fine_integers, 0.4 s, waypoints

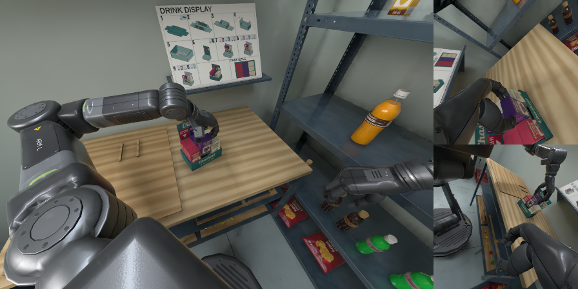R 407 -132 143, 0 -1 -100, -26 97 -1, 31, tips 15 24 124, 24 70 126, 7 70 126, -10 40 66, -22 39 60. L 394 329 166, 5 22 -97, -94 35 3, 43, tips 16 -17 124, 24 -75 125, 6 -75 125, -10 -42 56, -22 -41 51. Base. Head 35 43. Camera 74 48 542, 58 41 -70, 57 -82 -2
40749,-13200,14286,4068,-31148,113,3114,1526,2360,12420,2351,6972,12567,693,6976,12578,-1006,4001,6586,-2159,3922,5975,39350,32854,16575,-16870,24318,2298,4330,1554,-1711,12423,2356,-7550,12518,633,-7532,12499,-1049,-4220,5639,-2167,-4097,5144,0,0,0,6025,7537

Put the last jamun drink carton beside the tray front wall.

40765,-13222,14279,4070,-31143,99,3085,1511,2352,12421,2350,6987,12570,690,6981,12576,-1016,3999,6573,-2125,3934,5920,39743,33743,14416,-17309,25003,1507,2963,1610,-3091,12242,2281,-6795,12407,614,-6783,12301,-981,-4168,5646,-2075,-3996,5211,-35,20,-1,6016,7538
